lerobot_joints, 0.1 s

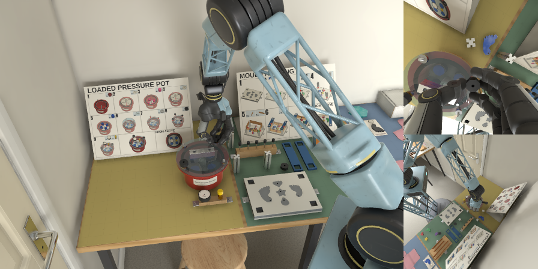R joints 6 44 -29 102 30 42 66, 654 -313 140, -1 0 -100, -46 -89 0, 24, tips 0 -20 175, 30 8 174, 0 27 179, -30 8 174. Torso joints 559. Camera 137 536 974, 43 -64 -64, -85 -53 -4
{"j1.pos": 6.4, "j2.pos": 43.7, "j3.pos": -29.1, "j4.pos": 102.0, "j5.pos": 29.6, "j6.pos": 42.3, "j7.pos": 66.2, "grip.pos": 16, "thumb_x.pos": 0.0, "thumb_y.pos": -19.8, "thumb_z.pos": 174.7, "index_x.pos": 30.3, "index_y.pos": 7.6, "index_z.pos": 173.8, "middle_x.pos": 0.0, "middle_y.pos": 27.1, "middle_z.pos": 178.9, "ring_x.pos": -30.3, "ring_y.pos": 7.5, "ring_z.pos": 173.9, "t1.pos": 559.1}

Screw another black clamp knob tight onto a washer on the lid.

{"j1.pos": 2.4, "j2.pos": 45.4, "j3.pos": -35.0, "j4.pos": 101.9, "j5.pos": 35.5, "j6.pos": 44.4, "j7.pos": 86.9, "grip.pos": 6, "thumb_x.pos": 0.0, "thumb_y.pos": -1.6, "thumb_z.pos": 166.0, "index_x.pos": 30.3, "index_y.pos": 7.1, "index_z.pos": 173.8, "middle_x.pos": 0.0, "middle_y.pos": 4.1, "middle_z.pos": 171.9, "ring_x.pos": -30.3, "ring_y.pos": 7.4, "ring_z.pos": 173.9, "t1.pos": 559.3}
